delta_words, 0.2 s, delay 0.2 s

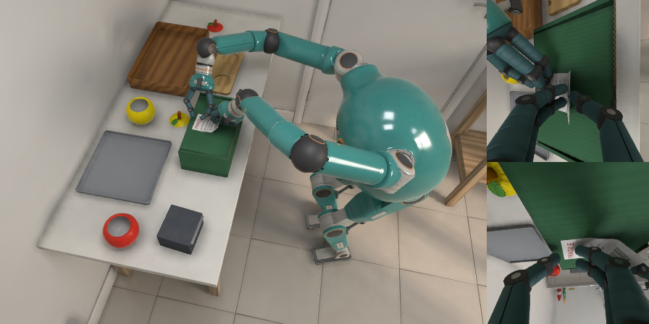R -131 1051 927, -13 76 -64, 97 -2 -23, 22, tips 0 -20 146, 12 19 146, -12 19 147. L -51 1037 889, -39 84 38, 83 50 -24, 1, tips 0 9 145, 12 -8 146, -12 -9 146. Base. Camera 1968, 3 82 57, 100 -3 0

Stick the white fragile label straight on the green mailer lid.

R left 1 down 5 tipaway 0 open 1t500500500i500500501m500500500 L right 1 down 8 away 3 tipnear 7 cw 4 tipright 15 open 30t500519500i500487500m500488500
